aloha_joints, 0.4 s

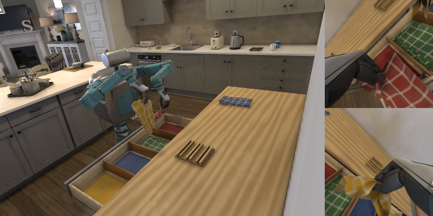R joints 107 46 -64 100 68 -94 47, 581 -238 1118, 5 0 -100, 100 0 5, 2, tips 14 32 126, 22 47 124, 4 50 125. L joints 111 21 -98 101 78 -81 82, 501 39 941, -28 1 -96, -96 0 28, 0, tips 14 -36 125, 18 -51 126, 4 -51 126. Torso joints 234. Base. Camera 1393 -1101 1616, -56 71 -43, 81 58 -11
[1.943, 0.364, -1.702, 1.769, 1.363, -1.417, 1.427, 0.00, 0.014, -0.036, 0.125, 0.018, -0.051, 0.126, 0.004, -0.051, 0.126, 1.867, 0.808, -1.116, 1.742, 1.183, -1.638, 0.825, 0.02, 0.014, 0.032, 0.126, 0.022, 0.047, 0.124, 0.004, 0.050, 0.125, 0.234, 0.000, 0.000, 0.000]

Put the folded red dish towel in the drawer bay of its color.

[1.884, 0.338, -1.730, 1.660, 1.305, -1.355, 1.365, 0.00, 0.017, -0.060, 0.117, 0.020, -0.034, 0.119, 0.005, -0.042, 0.122, 1.867, 0.808, -1.116, 1.741, 1.183, -1.638, 0.824, 0.00, 0.017, 0.059, 0.116, 0.020, 0.034, 0.118, 0.005, 0.042, 0.121, 0.234, 0.000, 0.000, 0.000]
